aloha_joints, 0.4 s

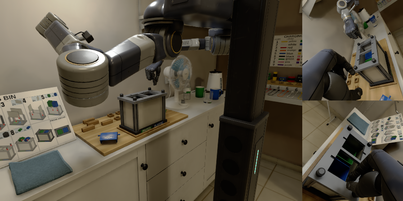R joints 50 91 -92 100 116 -62 -48, 424 -103 254, 0 -2 -100, 0 100 -2, 0, tips 13 40 125, 17 50 125, 6 43 71, -10 40 63, -22 39 57. L joints 97 78 -69 105 133 -86 -59, 341 286 354, 10 -30 -95, -29 90 -31, 17, tips 15 -24 124, 16 -70 125, 7 -43 74, -10 -40 66, -21 -39 59. Torso joints 667. Base. Camera -318 658 449, 69 -67 -27, -70 -71 -2
[1.689, 1.361, -1.210, 1.838, 2.314, -1.497, -1.022, 0.18, 0.015, -0.024, 0.124, 0.016, -0.070, 0.125, 0.007, -0.043, 0.074, -0.010, -0.040, 0.066, -0.021, -0.039, 0.059, 0.880, 1.592, -1.599, 1.742, 2.030, -1.076, -0.830, 0.00, 0.013, 0.040, 0.125, 0.017, 0.050, 0.125, 0.006, 0.043, 0.071, -0.010, 0.040, 0.063, -0.022, 0.039, 0.057, 0.667, 0.000, 0.000, 0.000]

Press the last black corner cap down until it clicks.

[1.685, 1.361, -1.212, 1.835, 2.312, -1.496, -1.022, 0.18, 0.015, -0.024, 0.124, 0.016, -0.070, 0.126, 0.007, -0.043, 0.074, -0.010, -0.040, 0.065, -0.021, -0.039, 0.059, 0.997, 1.625, -1.621, 1.974, 2.000, -0.999, -0.726, 0.01, 0.015, 0.044, 0.124, 0.017, 0.049, 0.125, 0.006, 0.043, 0.072, -0.010, 0.040, 0.064, -0.021, 0.039, 0.057, 0.667, 0.000, 0.000, 0.000]
